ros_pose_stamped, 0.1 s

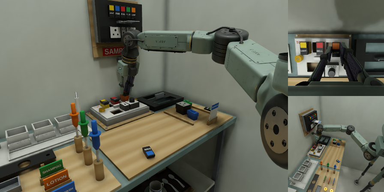R 903 -24 98, 30 4 -95, 12 -99 0, 23. Base. Camera 174 327 343, 80 -50 -32, -54 -84 -1
pose: {position: {x: 0.9035, y: -0.0238, z: 0.0981}, orientation: {x: -0.986, y: -0.059, z: -0.153, w: 0.010}}
gripper: {position: 0.0230}
base: {forward: 0.0000, left: 0.0000, turn_left: 0.000}

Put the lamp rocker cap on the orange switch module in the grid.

pose: {position: {x: 0.9044, y: -0.0233, z: 0.0941}, orientation: {x: -0.988, y: -0.059, z: -0.143, w: 0.010}}
gripper: {position: 0.0151}
